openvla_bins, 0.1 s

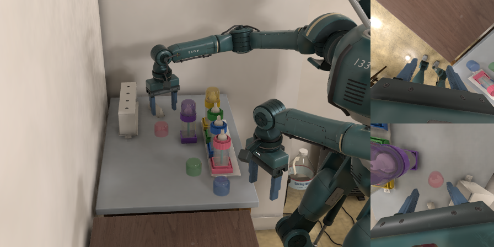R -78 -52 1775, 2 86 50, -89 24 -38, 70. L 198 159 1243, 1 86 51, -51 -43 74, 72. Base. Camera 962, 0 -86 -51

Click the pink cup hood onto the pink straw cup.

127 136 132 128 128 128 162 128 128 128 128 128 128 168 128 128 128
